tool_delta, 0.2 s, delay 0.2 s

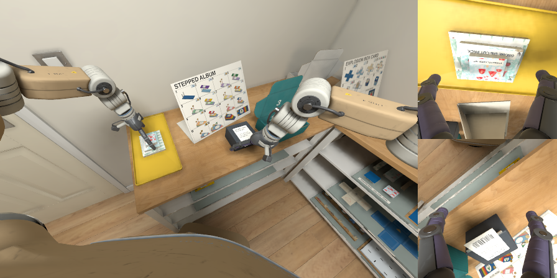R 167 481 320, -21 97 15, -95 -24 18, 126, tips 0 -75 146, 0 74 147. L -293 511 440, 17 98 9, -54 2 84, 126, tips 0 86 139, 0 -85 140. Base. Head 12 50. Camera 573, 0 77 64, 100 0 0

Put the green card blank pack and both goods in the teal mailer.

R501500500500500500500t500500500i500500500 L500500500501499514499t500500500i500500500 B500500500
